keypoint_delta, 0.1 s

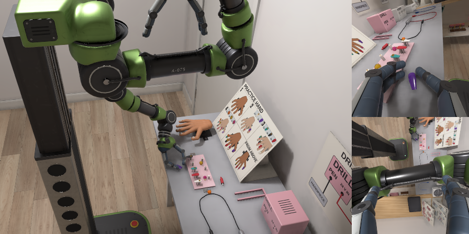R 12 393 806, 0 100 0, 98 0 22, 126, tips 0 -75 146, 12 74 147, -12 74 147. L 57 1210 1079, 56 44 -70, -83 33 -46, 20, tips 0 19 145, 12 -18 147, -12 -18 146. Base. Camera 2021, 2 65 76, 100 -3 0

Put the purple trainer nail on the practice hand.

R500500500 L500510500497501497504498501t500500500i500500500m500500500 B500500500
